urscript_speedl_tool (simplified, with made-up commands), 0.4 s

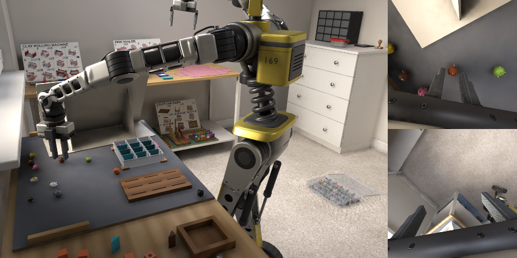R -57 129 1759, -12 99 8, 98 13 -13, 110. L -462 511 1019, 0 100 0, 99 0 -17, 28. Base. Camera 551, 0 37 93, 100 -1 0

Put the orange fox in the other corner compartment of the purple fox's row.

right: speedl(in_tool([0.000, 0.000, 0.000, 0.00, 0.00, 0.00]), a=5)
right: rq_move(0)
left: speedl(in_tool([0.000, -0.002, -0.002, 0.00, 0.00, -0.01]), a=5)
left: rq_move(231)
set_base([0.000, 0.000, 0.000])
